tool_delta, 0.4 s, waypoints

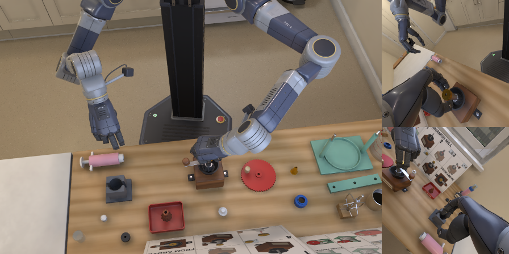R -240 932 534, 0 100 0, 32 0 -95, 33, tips 15 23 124, 24 70 125, 7 70 125, -10 40 66, -21 39 60. L 37 984 491, 1 100 0, 96 -1 -29, 30, tips 14 -23 124, 23 -68 125, 6 -69 125, -10 -42 57, -22 -41 51. Base. Camera 1929, -2 85 52, 100 2 0

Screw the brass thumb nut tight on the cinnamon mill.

R500500501499500500499t500500500i500501500r500500500l501500499 L500500500501500418501t501500500i500499500m500499500r500501507l501502505 B500500500
